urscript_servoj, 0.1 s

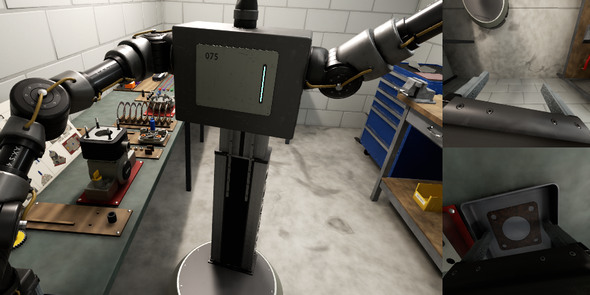R joints 84 13 -125 44 -58 21 24, 656 -275 836, 0 0 -100, -97 -25 0, 106. L joints -20 135 20 103 -72 39 126, 439 486 1226, 0 0 -100, 0 100 0, 110. Torso joints 795. Base. Camera 836 170 1442, -84 -23 -49, -29 96 5
servoj([1.4575, 0.2297, -2.1861, 0.7664, -1.0159, 0.3628, 0.4186]) # right
rq_move(10) # right
servoj([-0.3457, 2.3606, 0.3526, 1.7998, -1.2583, 0.6822, 2.1949]) # left
rq_move(0) # left
set_torso([0.795])
set_base([0.000, 0.000, 0.0000])

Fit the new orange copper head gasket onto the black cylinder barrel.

servoj([1.4748, 0.2401, -2.1772, 0.7922, -1.0287, 0.3557, 0.4233]) # right
servoj([-0.3447, 2.3602, 0.3526, 1.8009, -1.2585, 0.6819, 2.1954]) # left
set_base([0.000, 0.000, -0.0001])
